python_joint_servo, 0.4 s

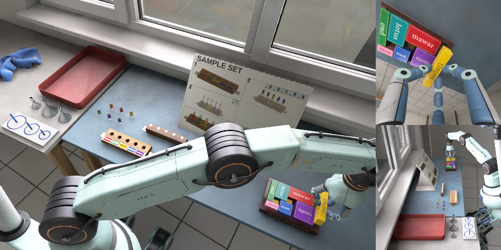R joints 61 54 44 8 78 30, 307 -587 95, -4 1 -100, -4 -100 -1, 23, tips 0 -22 147, 14 9 147, -17 10 146. Torso joints 153. Base. Camera -130 -317 830, 57 24 -78, 41 -91 2
arm.servo_j([1.065, 0.950, 0.765, 0.146, 1.364, 0.515])
arm.gripper.move(0.023)
arm.move_thumb(0.000, -0.022, 0.147)
arm.move_index(0.014, 0.009, 0.147)
arm.move_middle(-0.017, 0.010, 0.146)
torso.move(0.153)
base.move(0.000, 0.000, 0.000)

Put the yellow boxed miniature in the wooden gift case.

arm.servo_j([1.062, 0.951, 0.786, 0.143, 1.333, 0.519])
arm.gripper.move(0.009)
arm.move_thumb(0.000, -0.019, 0.146)
arm.move_index(0.013, 0.007, 0.146)
arm.move_middle(-0.016, 0.008, 0.146)
